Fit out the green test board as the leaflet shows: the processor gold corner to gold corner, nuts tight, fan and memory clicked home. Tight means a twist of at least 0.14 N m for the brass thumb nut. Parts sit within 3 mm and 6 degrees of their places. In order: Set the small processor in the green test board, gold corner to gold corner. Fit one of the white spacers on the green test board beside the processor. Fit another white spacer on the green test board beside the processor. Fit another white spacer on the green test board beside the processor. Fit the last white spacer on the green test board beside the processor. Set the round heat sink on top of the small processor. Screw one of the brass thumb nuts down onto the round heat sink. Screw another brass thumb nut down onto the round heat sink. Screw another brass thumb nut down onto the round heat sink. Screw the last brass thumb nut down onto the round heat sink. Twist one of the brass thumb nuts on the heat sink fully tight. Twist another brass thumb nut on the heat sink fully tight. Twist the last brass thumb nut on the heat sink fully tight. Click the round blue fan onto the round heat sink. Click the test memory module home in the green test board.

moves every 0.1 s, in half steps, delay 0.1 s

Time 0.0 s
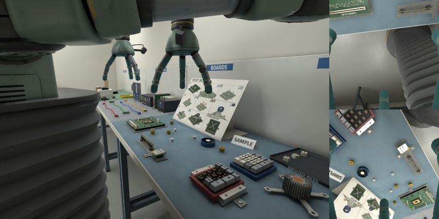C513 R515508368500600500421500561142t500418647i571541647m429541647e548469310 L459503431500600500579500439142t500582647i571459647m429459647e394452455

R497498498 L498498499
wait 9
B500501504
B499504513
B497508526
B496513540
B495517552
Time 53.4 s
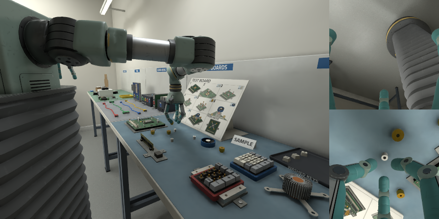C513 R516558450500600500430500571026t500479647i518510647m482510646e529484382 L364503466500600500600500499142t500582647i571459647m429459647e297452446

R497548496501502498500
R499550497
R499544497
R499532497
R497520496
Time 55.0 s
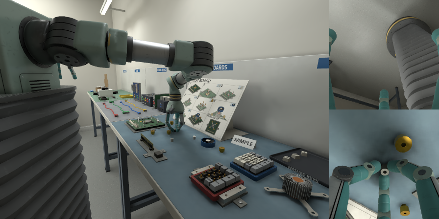C513 R516569449501600500430501572013t500486646i512507647m487508647e529488383 L364503466500600500600500499142t500582647i571459647m429459647e297452446

Rt500504500i496498500m504497500
Rt500501499i497498498m503498498
Rt500504497i493496495m508496495
Rt500507496i489494493m511494493
Rt500508496
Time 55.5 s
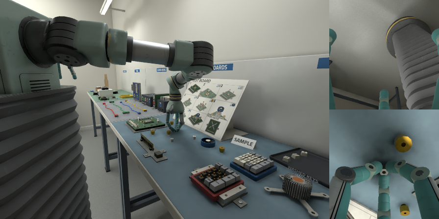C513 R516569449501600500430501572008t500488646i510505646m489506646e529488383 L364503466500600500600500499142t500582647i571459647m429459647e297452446

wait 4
R497496498
hold
hold
hold
R498476499
R497454498
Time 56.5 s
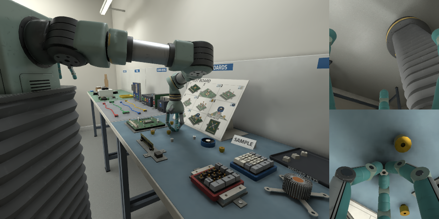C513 R516569449501600500431501572007t500489646i510505646m489506646e529488383 L364503466500600500600500499142t500582647i571459647m429459647e297452446

R494424503
R486404513
R467394539e494482536
R447398567e483486571
R424424595
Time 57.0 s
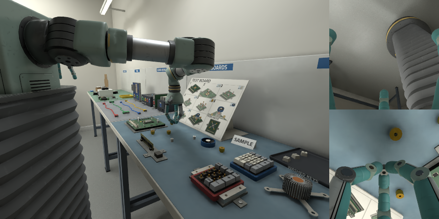C513 R514557451501600500431500572007t500489646i510505646m489506646e529485383 L364503466500600500600500499142t500582647i571459647m429459647e297452446

R412452613
R402474622
R400488627
R399496624i490496495m510494494
R402502622
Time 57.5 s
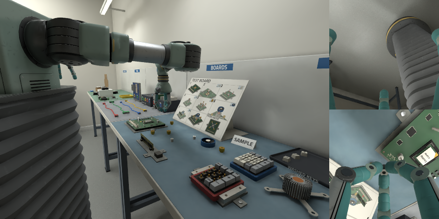C513 R499547472501600500430501572007t500489646i510505646m489506646e521485405 L364503466500600500600500499142t500582647i571459647m429459647e297452446

R414514605
R429524586
R452530558
R469532535
R484526516
